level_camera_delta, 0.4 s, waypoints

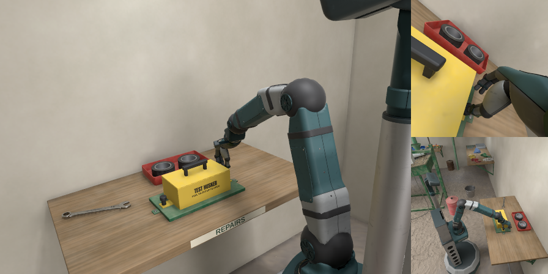R 36 518 1091, 0 100 0, -37 0 93, 37, tips 15 20 124, 24 72 126, 6 72 126. Base. Camera 1434, -2 34 94, 100 7 0

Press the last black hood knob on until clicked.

R500518499500500500499t500500500i500500500m500500500 B500500500
